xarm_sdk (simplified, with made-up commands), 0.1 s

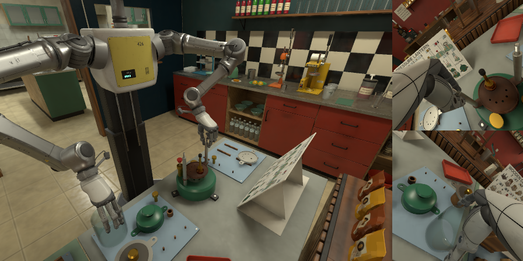R 450 -388 122, -2 -6 -100, 100 0 -2, 104, tips 8 -16 130, 27 118 132, 6 125 126, -19 117 129. L 522 78 219, 0 0 -100, -100 0 0, 4, tips 16 -35 134, 17 -65 136, 7 -47 80, -11 -43 72. Base. Camera 980 -506 700, -59 65 -48, 74 67 0
right.set_servo_cartesian([449.6, -387.9, 121.6, -178.7, 3.4, 90.3])
right.set_gripper_position(850)
right.move_thumb(8.1, -15.5, 130.3)
right.move_index(27.3, 118.3, 132.0)
right.move_middle(6.2, 125.1, 126.4)
right.move_ring(-18.8, 117.2, 129.3)
left.set_servo_cartesian([521.8, 77.8, 219.0, 179.8, -0.2, -89.8])
left.set_gripper_position(36)
left.move_thumb(16.0, -35.2, 134.4)
left.move_index(16.7, -64.7, 136.0)
left.move_middle(6.6, -47.0, 79.9)
left.move_ring(-10.9, -43.5, 71.6)
base.move(0.0, 0.0, 0.0)

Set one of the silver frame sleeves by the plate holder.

right.set_servo_cartesian([450.4, -384.9, 158.4, -178.7, 3.4, 90.2])
right.move_thumb(6.9, -24.2, 125.9)
right.move_index(25.7, 127.7, 125.7)
right.move_middle(6.7, 135.0, 119.9)
right.move_ring(-12.8, 127.2, 122.3)
left.set_servo_cartesian([521.3, 77.7, 218.5, 179.8, 0.0, -89.7])
left.set_gripper_position(0)
left.move_thumb(17.0, -46.2, 130.4)
left.move_index(18.7, -50.7, 131.0)
left.move_middle(6.6, -47.0, 76.9)
left.move_ring(-10.9, -43.5, 68.6)
base.move(-0.1, -0.1, 0.0)
